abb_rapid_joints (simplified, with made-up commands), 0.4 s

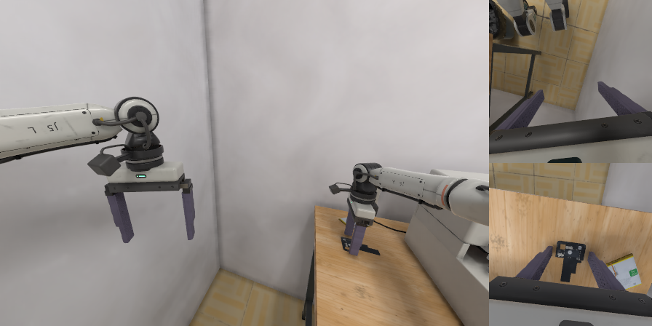R joints 103 36 -123 44 -65 81 -61, 605 -412 19, 0 0 -100, 90 -44 0, 84. L joints 121 33 -102 87 -65 97 -127, 479 168 192, 0 0 -100, 0 100 0, 128. Torso joints 196. Base. Head -4 18. Camera 163 -6 459, 95 -6 -31, -6 -100 0
T_ROB_R: MoveAbsJ [103.0,35.9,-122.9,44.4,-64.6,80.6,-60.8], v10, fine, tool0;
T_ROB_R: g_MoveTo 84.3;
T_ROB_L: MoveAbsJ [120.9,32.9,-101.9,86.7,-64.8,96.9,-127.3], v10, fine, tool0;
T_ROB_L: g_MoveTo 128.0;
Set_torso [195.8];
Set_base [0.0,0.0,0.0];
Set_head [-3.6,17.9];

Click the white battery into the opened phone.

T_ROB_R: MoveAbsJ [102.3,35.8,-122.9,45.0,-64.7,79.7,-60.1], v30, fine, tool0;
T_ROB_R: g_MoveTo 81.3;
Set_base [-0.1,0.0,0.0];
